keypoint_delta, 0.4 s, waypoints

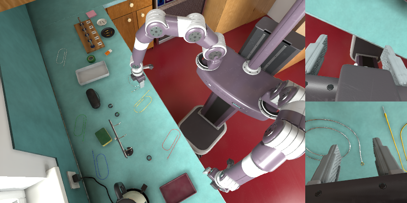R -118 975 597, -1 100 0, 55 1 -84, 55. L 280 960 5, 0 100 0, -70 0 72, 94. Base. Camera 1032, -3 91 42, 100 3 0

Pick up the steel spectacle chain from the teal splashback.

R492527491524500465478499533 L500500500
